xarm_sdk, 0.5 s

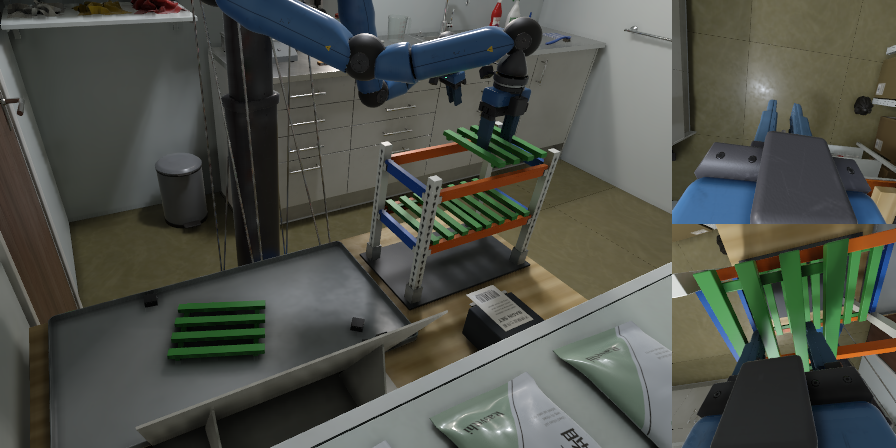R 637 120 318, 0 -1 -100, -28 -96 1, 58. L 192 690 174, 10 38 -92, 95 -31 -2, 22. Base. Camera 1064 -825 730, -57 60 -56, 70 71 5
right.set_servo_cartesian([637.4, 120.0, 318.4, 179.7, 0.0, -16.5])
right.set_gripper_position(522)
left.set_servo_cartesian([191.9, 690.1, 173.6, -178.5, -22.8, 71.1])
left.set_gripper_position(195)
base.move(0.0, 0.0, 0.0)

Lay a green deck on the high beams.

right.set_servo_cartesian([640.8, 126.4, 297.7, 179.4, 0.3, -16.7])
right.set_gripper_position(437)
left.set_servo_cartesian([192.0, 690.4, 173.3, -178.5, -22.8, 71.1])
base.move(0.0, 0.1, 0.0)
